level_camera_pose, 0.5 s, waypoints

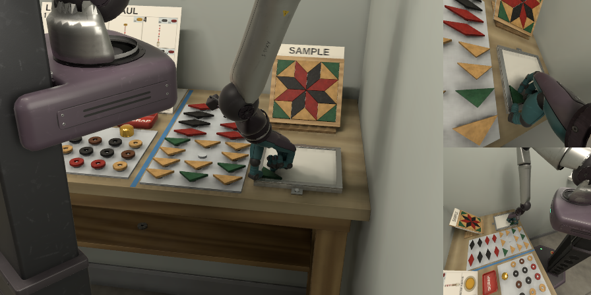R 99 603 1018, -3 100 -3, 74 4 67, 16, tips 17 24 107, 17 67 108, 6 43 69, -10 41 62, -22 40 56. Base. Camera 608, 0 46 89, 100 0 0
R525651505497600497574504567016t500500500i500500500m500500500r500500500l500500500 B500500500

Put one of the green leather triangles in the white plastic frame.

R525651505497600497574504567022t500496501i500504500m500500502r500500502l501500500
